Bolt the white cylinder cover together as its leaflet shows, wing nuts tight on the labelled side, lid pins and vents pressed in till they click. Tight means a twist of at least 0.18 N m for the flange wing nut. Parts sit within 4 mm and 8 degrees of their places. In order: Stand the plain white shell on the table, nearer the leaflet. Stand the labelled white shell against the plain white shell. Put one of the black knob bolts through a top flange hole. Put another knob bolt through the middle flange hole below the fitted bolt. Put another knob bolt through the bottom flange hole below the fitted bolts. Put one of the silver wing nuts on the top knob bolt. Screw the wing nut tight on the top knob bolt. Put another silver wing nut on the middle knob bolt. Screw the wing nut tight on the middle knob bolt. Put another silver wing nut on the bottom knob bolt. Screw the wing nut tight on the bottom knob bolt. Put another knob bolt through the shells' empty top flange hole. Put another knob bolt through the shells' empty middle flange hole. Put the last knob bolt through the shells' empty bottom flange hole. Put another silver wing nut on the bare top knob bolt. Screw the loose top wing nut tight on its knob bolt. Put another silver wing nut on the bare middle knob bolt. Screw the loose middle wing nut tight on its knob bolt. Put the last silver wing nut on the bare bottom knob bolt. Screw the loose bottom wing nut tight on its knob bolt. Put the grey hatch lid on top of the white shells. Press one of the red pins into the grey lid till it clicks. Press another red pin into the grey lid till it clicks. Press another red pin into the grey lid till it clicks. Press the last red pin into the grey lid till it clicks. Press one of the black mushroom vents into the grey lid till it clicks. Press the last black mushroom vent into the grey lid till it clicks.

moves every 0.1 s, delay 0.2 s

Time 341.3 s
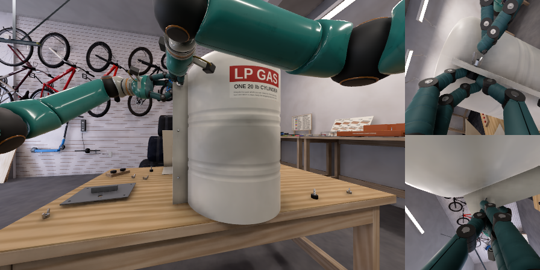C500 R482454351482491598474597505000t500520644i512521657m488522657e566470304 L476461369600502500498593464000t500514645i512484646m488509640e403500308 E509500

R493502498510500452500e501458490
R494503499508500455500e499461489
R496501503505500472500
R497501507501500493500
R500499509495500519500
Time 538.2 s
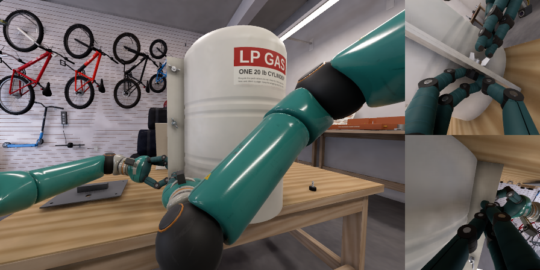C503 R486537340482508598407530480000t500521643i512523657m488523658e551485305 L476541357598512486483586451000t500513645i512483646m488508640e409528291 E506503

R494495504507498472500t500517488e481483496
R497499507501500494500t500516489
R501504508495502519500t500517488
R504507507489504539500t500516489e527523505
R505508505487505547500t500517488e529528503
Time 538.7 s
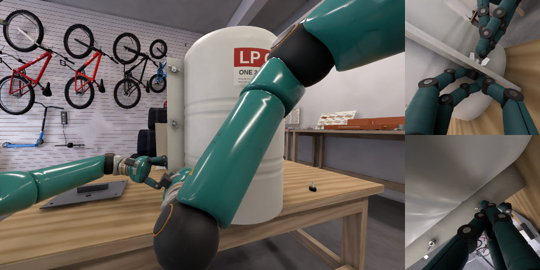C503 R483534342479503598442580485000t500521643i512523657m488523658e540474304 L476541357598512486483586451000t500513645i512483646m488508640e409528291 E506503

R505508501488505548500t500516489e530530501
R504509500488505548500t500517488e528533498
R501509500487505548500t500516489e526533495
R500509500487505548500t500517488e524533493
R499509499488505548500t500516489e521532491
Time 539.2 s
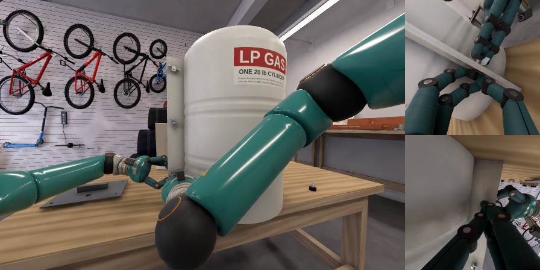C503 R485538344482510598402506482000t500521643i512522657m488523658e554490305 L476541357598512486483586451000t500512645i512483646m488508640e409528291 E506503

R498508499488505548500t500517488e519532489
R497507499487505548500t500516489e518532486
R495506499487505548500t500517488e515532485
R494504499487506548500t500515489e512532483
R493503499487506548500t500517488e510532482
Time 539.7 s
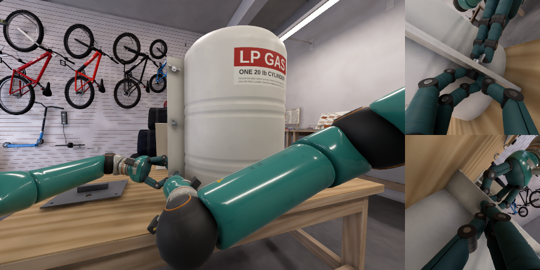C503 R483542343479518596436423500000t500522643i512522657m488524658e565507300 L476541357598512486483586451000t500512645i512483646m488508640e409528291 E506503

R493501499487505548500t500516489e508531481
R492499499487505548500t500517488e506530479
R492497499487506548500t500516489e503529477
R493496499487506548500t500517488e501528476
R494495500487505549500t500516489e500528475
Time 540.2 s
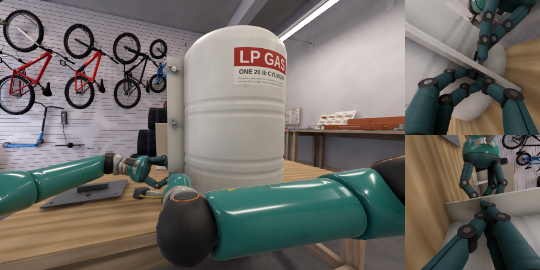C503 R479542342471519594522406526000t500522643i512522657m488523658e570524290 L476541357598512486483586451000t500512645i512483646m488508640e409528291 E506503

R495494500488505549500t500517488e497527474
R495493500488505546500t500516489e494525474
R497496500492503528500t500517488e495516483
R499499500497501510500t500516489e498506494
Rt500517488
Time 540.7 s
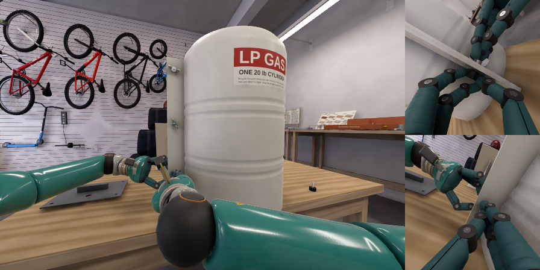C503 R475539341465514593587467537000t500521643i512521657m488523658e569539276 L476541357598512486483586452000t500512645i512483646m488508640e409528291 E506503

Rt500516489
R500501499501500497500t500517488
R502504497506498480500t500516489e504490511
R505508494510495461500t500517488e508481520
R508508492512495454500t500516489e508477523
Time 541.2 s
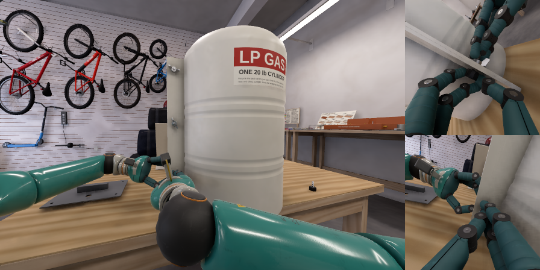C503 R475538341465513593589474537000t500521643i512521657m488523658e569540275 L476541357598512486483586452000t500512645i512483646m488508640e409528291 E506503

R509506493513495453500t500517488e505475523
R509505497512495452500t500516489e501473523
R509503500512495452500t500517488e498472523
R509502502512495452500t500516489e496471522
R509501502512495452500t500517488e493471520
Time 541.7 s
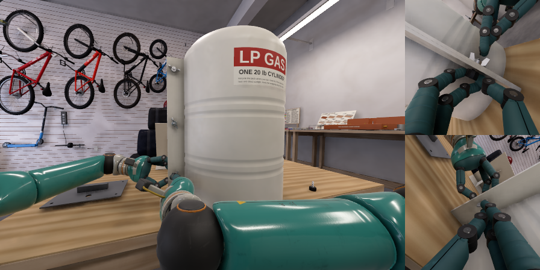C503 R479543338470518594535411529000t500522643i512522657m488523658e572528287 L476541357598512486483586452000t500512645i512483646m488508640e409528291 E506503

R508499502512495452500t500515489e491470519
R508497502512495452500t500517488e488469518
R507495503513495453500t500516489e486469516
R505494502513495453500t500517488e484469515
R504493502512496452500t500516489e481468513
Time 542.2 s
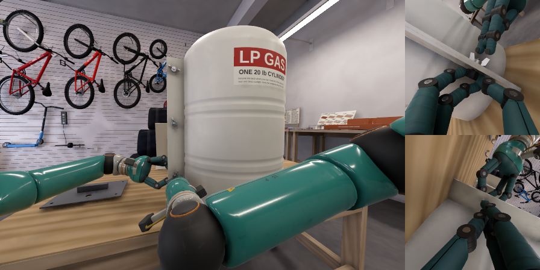C503 R485543339478518596446416504000t500521644i512522657m488522658e568511298 L476541357598512486483586452000t500512645i512483646m488508640e409528291 E506503

R503492502512496452500t500517488e479468511
R501491502513495452500t500516489e477467509
R499491501512495453500t500517488e475468506
R497490500512496452500t500516489e472467504
R496491500512496453500t500517488e470469501
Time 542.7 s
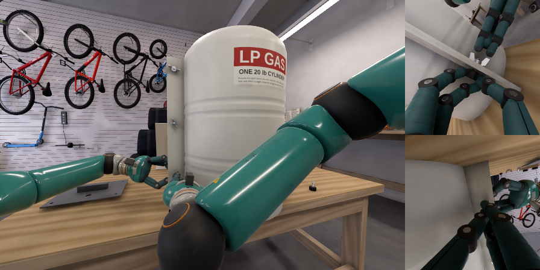C503 R487539340482511598402493483000t500521643i512522657m488522658e558493304 L476541357598512486483586451000t500512645i512483646m488508640e409528291 E506503

R494492500513495452500t500516489e469469499
R493493501512496456500t500517488e469473496
R494495504507498473500t500516489
R497499507501500495500t500517488
R501504508494502519500t500516489
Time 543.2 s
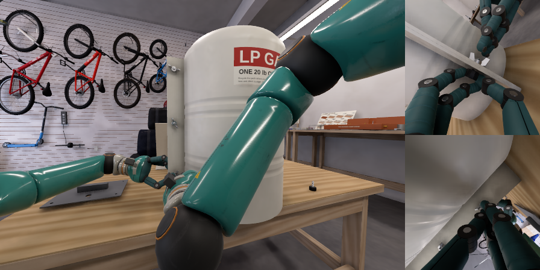C503 R484534341479503598437576484000t500521643i512522657m488522658e541476305 L476541357598512486483586451000t500512645i512483646m488508640e409528291 E506503

R504507508489504539500t500517488
R505508505487505547500t500516489e529529502
R505509501487505548500t500517488e528528500
R503509500488505548500t500516489e527532497
R502509500488505548500t500517488e526533495
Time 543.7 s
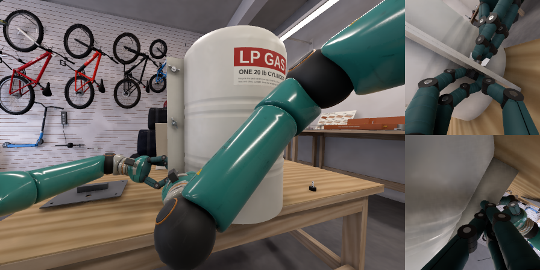C503 R485536344482507598412542481000t500522643i512522657m488522658e549484305 L476541357598512486483586451000t500512645i512483646m488508640e409528291 E506503

R501509499488505548500t500516489e523531493
R499509499487505548500t500517488e521532490
R498508499487505548500t500515489e520535487
R497507499487505548500t500516488e517533486
R495506499487505547500t500517488e514531485
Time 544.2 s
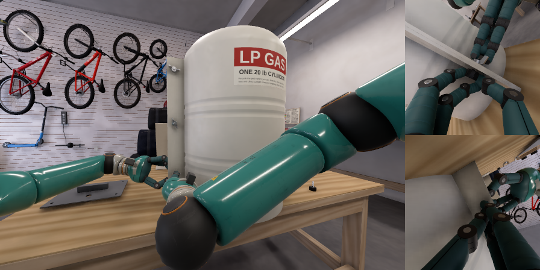C503 R485541343481515597413451491000t500522643i512522657m488524658e562501302 L476541357598512486483586452000t500512645i512483646m488508640e409528291 E506503

R494505499487506548500t500516489e511531483
R494503499487506548500t500517488e509531482
R493501499487505549500e508531480
R492499499487505548500t500515490e505530479
R492498499487506549500e502529477
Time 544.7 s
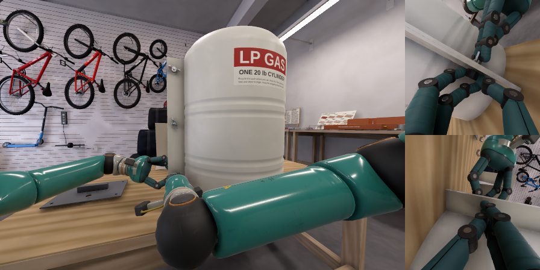C503 R481543342475520595486402516000t500522643i512522657m488524658e569519294 L476541357598512486483586452000t500512645i512483646m488508640e409528291 E506503

R493496500487506549500t500516489e500528476
R494495500487505548500t500515490e499528475
R495494500487505548500e497527473
R496494500488505545500t500516489e494524474
R497496500493503528500t500515490
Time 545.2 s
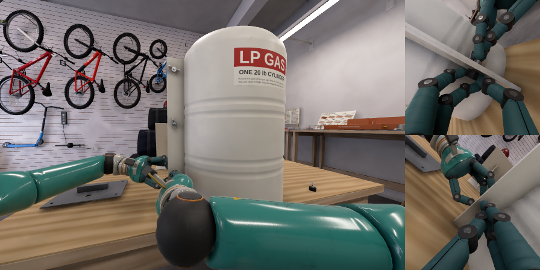C503 R476540341467516593569437536000t500522643i512521657m488524658e570534281 L476541357598512486483586452000t500512645i512483646m488508640e409528291 E506503

R499499500497501510500
R499501500t500516489
Rt500515490
R500502499501500497500
R503505496505498480500t500516489e505490511
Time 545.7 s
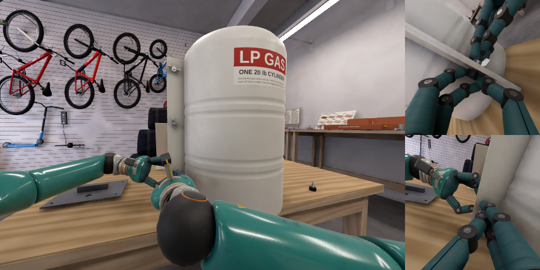C503 R475538341465513593590476537000t500522643i512521657m488523658e569541274 L476541357598512486483586452000t500512645i512483646m488508640e409528291 E506503

R506508493510495461500t500515490e509481521
R508508492512494453500e508477523
R508506493512495452500t500516489e505475523
R509505497513495452500t500515490e501473524
R508504500512495453500e499472523
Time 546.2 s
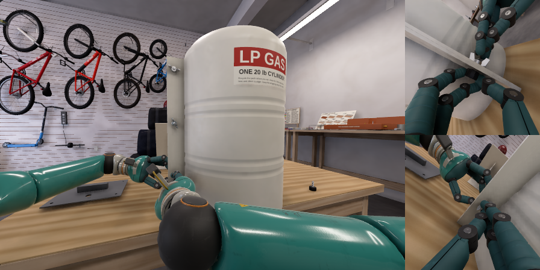C503 R478541339467517593565432535000t500522643i512522657m488523658e572534281 L476541357598512486483586452000t500512645i512483646m488508640e409528291 E506503

R509502502512495452500t500516489e496471523 Lt500478489i500534480
R509500503512495452500t500515490e494471521
R509499503513495452500e492470520
R508497502513495452500t500516489e489469518
R506495502512495451500t500515490e487468517
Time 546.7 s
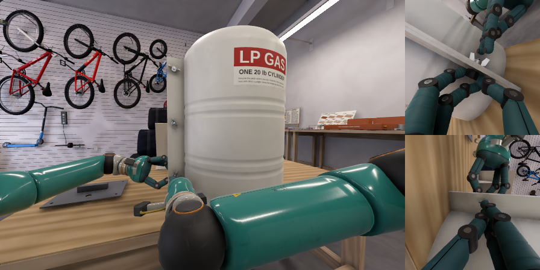C503 R483543339475520595480403515000t500522643i512522657m488522658e571519293 L476541357598512486483586452000t500512645i512483646m488508640e409528291 E506503

R505494502512495452500e484468515
R504493502512495452500t500516489e482468514
R503492502513496452500t500515490e479467512
R501491502513496452500e476468509
R499490501512495452500t500516489e476467507
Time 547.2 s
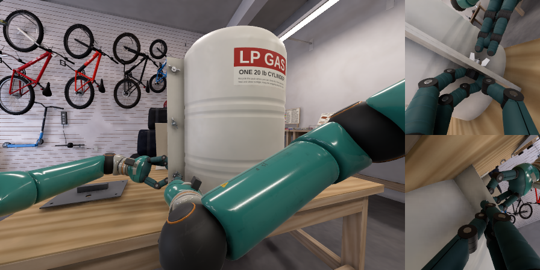C503 R487541340481514597410457489000t500522643i512522657m488522658e563501302 L476541357598512486483586452000t500512645i512483646m488508640e409528291 E506503

R497491500512495452500t500515490e474467505
R495491500513495452500e471467502
R494492500513496453500t500516489e469469499
R493493500511496456500t500515490e470471497
R494495504507498472500
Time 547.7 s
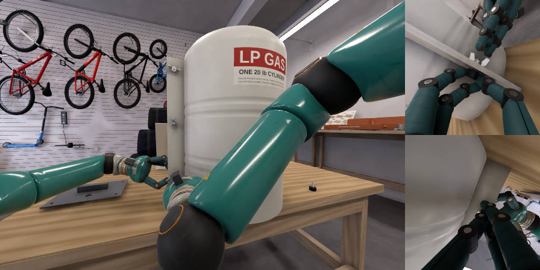C503 R486536340480506598415549480000t500522643i512522657m488522658e549483305 L476541357598512486483586452000t500512645i512483646m488508640e409528291 E506503

R497499508501500494500t500516489
R500504508494502519500t500515490
R503506507489504539500
R506508505487505547500t500516489e530530502
R506509502488505549500t500515490e528530499
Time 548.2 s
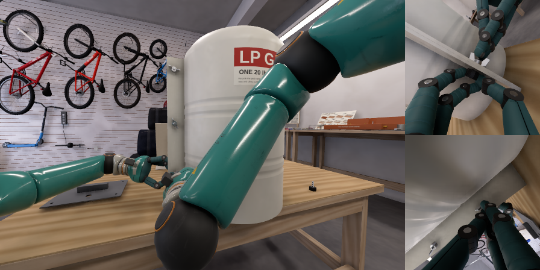C503 R484534343479504598434573483000t500522643i512522657m488522658e543478305 L476541357598512486483586452000t500512645i512483646m488508640e409528291 E506503

R503510500488505549500e525533496
R502509500487505548500t500516489e525533494
R501509499487505548500t500515490e524533492
R499509499487505547500e520532490
R498508499487505548500e518532488
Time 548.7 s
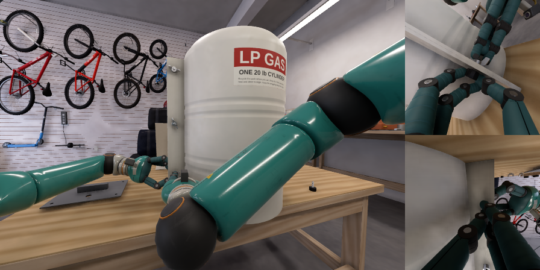C503 R485539344482512598402487484000t500522643i512521657m488524658e559495304 L476541357598512486483586452000t500512645i512483646m488508640e409528291 E506503

R497507499487506548500e516533486
R495506499487506549500e514533483
R495505499487506548500t500516489e512531482
R494503499487506548500t500515490e510531481
R493501499487506549500m500485498e507531480
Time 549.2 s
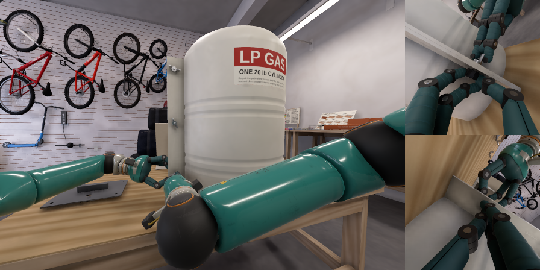C503 R483543343477519596451413505000t500522643i512522657m488524658e568513297 L476541357598512486483586452000t500512645i512483646m488508640e409528291 E506503

R492499499487505549500t500514491m500484498e505530479
R493498499487505549500t500515490m500485498e503529477
R493497500487506548500e500528475
R494495500487506548500m500486498e497528474
R495494500487505549500e496527473
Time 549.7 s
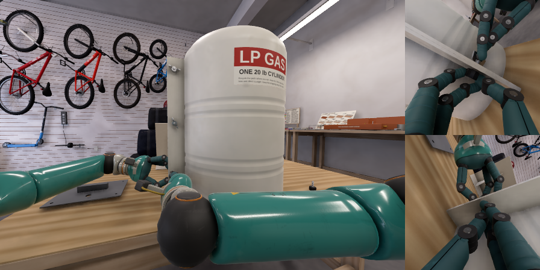C503 R478542341469518593539413530000t500522643i512521657m488524658e571529286 L476541357598512486483586452000t500512645i512483646m488508640e409528291 E506503

R496494500487505546500t500516489e494524473
R497497500492503529500t500515490e494515482
hold
R499501500499500502500t500516489
Rt500514490
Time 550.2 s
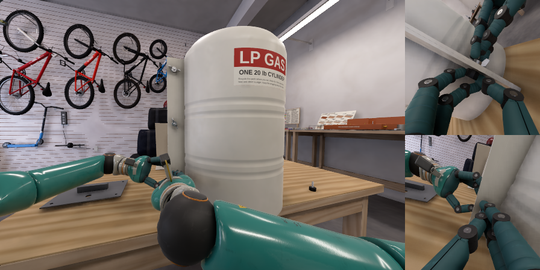C503 R475538341465513593589474537000t500522643i512520657m488523658e569542273 L476541357598512486483586452000t500512645i512483646m488508640e409528291 E506503

Rt500515490
R500502499501499496500
R502505497505498479500
R505508494510496461500e507482521
R507509492512495453500t500516488e509476526
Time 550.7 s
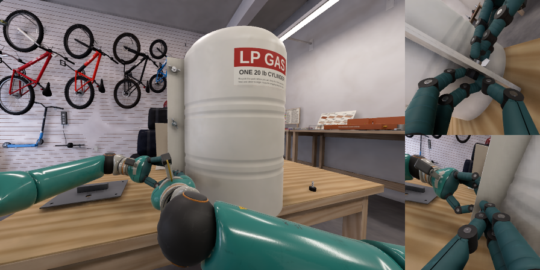C503 R476538341465513593589474537000t500522643i512520657m488523658e569542273 L476541357598512486483586452000t500512645i512483646m488508640e409528291 E506503

R509506493513494452500t500515490e506475524
R509505497512494452500e503473524
R508504500512495452500t500517488e499472524
R508502502513495452500t500515490e496471522
R508500502512495453500t500516488e494471521
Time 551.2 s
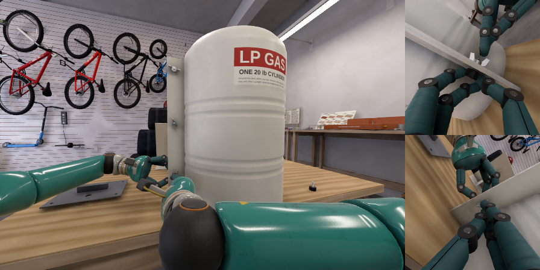C503 R480543338470519593534411529000t500522643i512522657m488522658e572529285 L476541357598512486483586452000t500512645i512483646m488508640e409528291 E506503

R508499502512495452500t500514490e492470520
R508498502512495452500t500516489e490470519
R507496503512495453500t500516489e487469517
R505494502512495452500e485468516
R504492502513495451500e482467514
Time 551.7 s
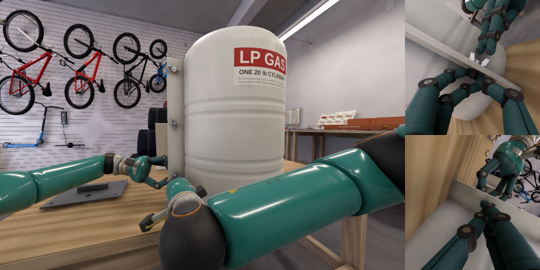C503 R485543339478518596446416504000t500522643i512522657m488521657e569513297 L476541357598512486483586452000t500512645i512483646m488508640e409528291 E506503

R503492502513495452500t500516489e480467512
R501492502512496453500t500515490e478468510
R499491501512496453500e475468508
R497491500513495452500t500516489e473468505
R495491500512495452500t500515490e473467503
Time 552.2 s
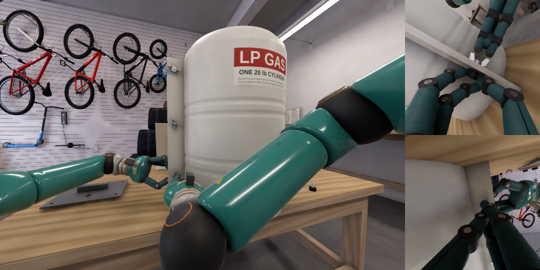C503 R487539341482511598402493483000t500522643i512522657m488522658e559495304 L476541357598512486483586452000t500512645i512483646m488508640e409528291 E506503

R494491500512496453500e470468500
R493493500512496456500t500516489e472471498
R494496504507497473500t500515490e480482497
R497499508501500494500t500516489e495497499
R501503509495503519500t500515490e513513502
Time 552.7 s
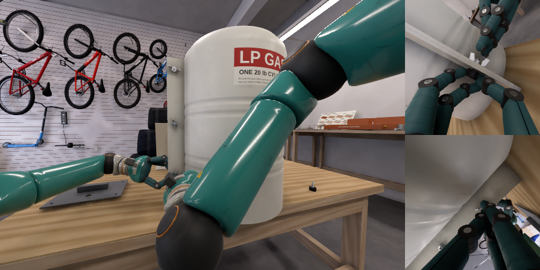C503 R484534341479503598437576484000t500522643i512522657m488522658e544478305 L476541357598512486483586452000t500512645i512483646m488508640e409528291 E506503

R504507507489504539500e525525503
R505508504487504547500t500514490e530530501
R505509501487505548500e528533498
R503509500487505548500t500517488e526533496
R502510500488505548500t500516489e524533494
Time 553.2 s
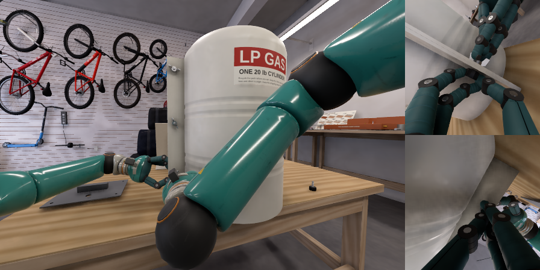C503 R485536344481507598412543480000t500522643i512521657m488522658e551485305 L476541357598512486483586452000t500512645i512483646m488508640e409528291 E506503

R501510500488505548500e522533491
R499509499487505548500t500515490e521533489
R498508499487505548500e519533487
R497508499487506548500m500485498e516533485
R495506499486506548500m500483497e513532483
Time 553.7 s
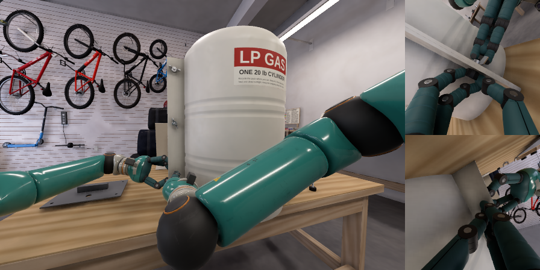C503 R485541343481515597413451490000t500523643i512521657m488524658e563503302 L476541357598512486483586452000t500512645i512483646m488508640e409528291 E506503

R494505499487506548500m500481496e511531482
R494504499487506548500m500480496e509531481
R492502499487505549500m500484497e507531479
R492500499487505548500m500482496e505529478
R492498499487506549500t500516488m500481496e502529477
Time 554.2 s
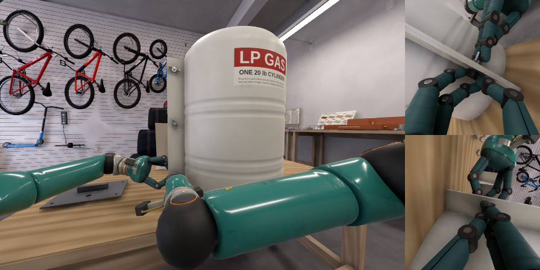C503 R481543342474520595486402516000t500523643i512521657m488523658e570520292 L476541357598512486483586452000t500512645i512483646m488508640e409528291 E506503

R493497500486506549500t500515490m500479495e499529475
R493496500486505549500m500478495e497528473
R494495500487505548500t500517488m500478494e495526472
R495495500488505544500t500516489m500477493e493524474
R496497500492503528500m500476492e494515483
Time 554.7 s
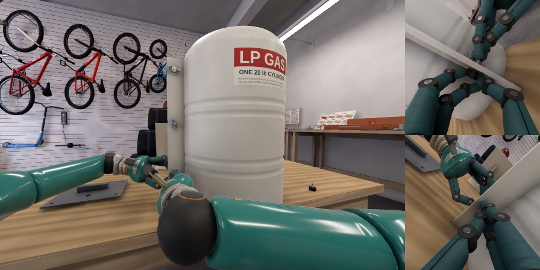C503 R477540342467516593569437536000t500522643i512520657m488521657e570536279 L476541357598512487483586452000t500512645i512483646m488508640e409528291 E506503

R498500499497501511500t500514490m500486497
R498501499
Rm500488498
R499501499500499496500m500490499
R501504497505497479500e505490512
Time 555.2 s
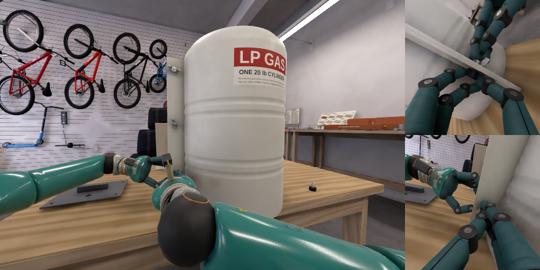C503 R476538342465512593590476537000t500524642i512522657m488519657e568543272 L476541357598512486483586452000t500512645i512483646m488508640e409528291 E506503

R504507494510495461500e509481522
R507507492512495454500m500494499e509477525
R509506493513495453500e506476524
R509505497513495451500m500494499e503474524
R509504501512495451500m500490499e500472524
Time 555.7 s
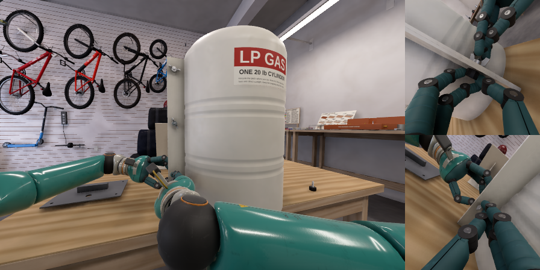C503 R477541339467517593565433535000t500524642i512523657m488520657e571536279 L476541357598512486483586452000t500512645i512483646m488508640e409528291 E506503

R509502502512495452500e498471523
R509501502512495452500m500491499e495471522
R508499502512495452500m500492499e492470521
R508497503512495452500e491470519
R507496503512495452500m500491499e488469517
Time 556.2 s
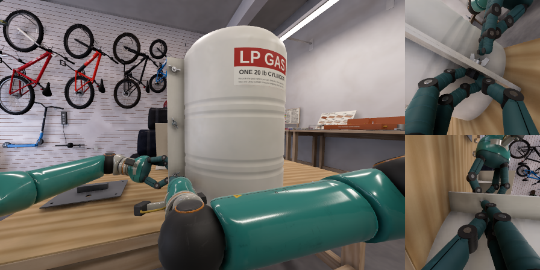C503 R483543339475519595480403515000t500523642i512523657m488521658e571521292 L476541357598512486483586452000t500512645i512483646m488508640e409528291 E506503

R506495502512495453500e486468516
R504493502513495453500e483468514
R502492502513495452500e480468512
R500491502512496452500e478468511
R499491501512496452500e476468509
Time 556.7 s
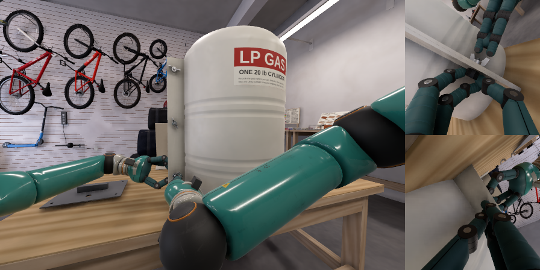C503 R487541340481514597411456489000t500523642i512523657m488521658e564503301 L476541357598512486483586452000t500512645i512483646m488508640e409528291 E506503

R497491500512495453500e475467506
R495490500512495453500e473467503
R494492500512496453500e471469501
R494493501512496456500e470472498
R495495504508497472500
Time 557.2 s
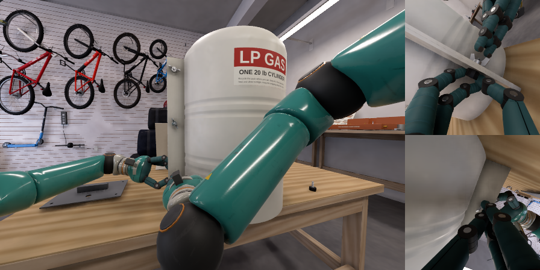C503 R486536341481506598414548480000t500523642i512523657m488521658e551485305 L476541357598512486483586452000t500512645i512483646m488508640e409528291 E506503

R497498507501500494500
R500504508494503519500
R503507508489504539500
R505509505488504547500e527531500
R505509501488505548500e526530498
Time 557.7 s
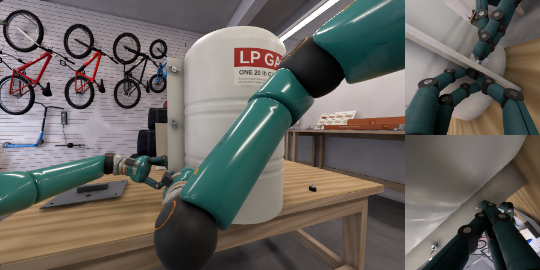C503 R484534343480504598432572483000t500523642i512523657m488521658e546480305 L476541357598512486483586452000t500512645i512483646m488508640e409528291 E506503

R504509500487505547500e525532495
R502509500487505548500e525533493
R501509500487505548500e522533491
R499509499487505548500e520533488
R497508499488505548500m500487498e516532486
